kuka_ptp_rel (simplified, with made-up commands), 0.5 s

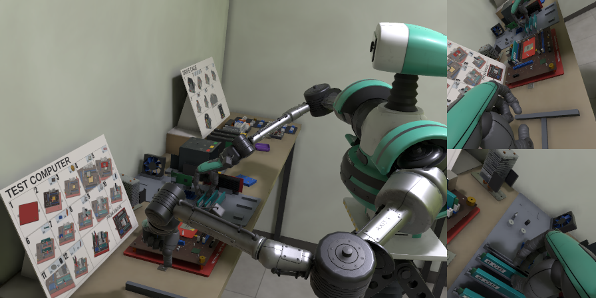R joints 63 78 -88 112 29 -50 79, 472 -360 868, 5 -1 -100, 95 -30 5, 12, tips 15 33 124, 24 61 126, 7 60 125, -10 40 66, -21 39 59. L joints 60 47 -54 81 98 -75 -56, 526 194 967, 0 0 -100, -18 98 0, 8, tips 18 -30 107, 18 -64 108, 7 -44 74, -10 -41 66, -22 -39 60. Torso joints 318. Base. Camera 434 1057 1565, -1 -94 -35, -99 -3 10

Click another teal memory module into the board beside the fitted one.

R: PTP_REL {A1 -0.84, A2 -0.61, A3 -0.28, A4 -0.85, A5 -1.19, A6 0.66, A7 0.94}
R: GRIP(11.7)
L: PTP_REL {A1 0.02, A2 -0.05, A3 -0.01, A4 -0.08, A5 -0.01, A6 -0.02, A7 -0.03}
L: GRIP(7.8)
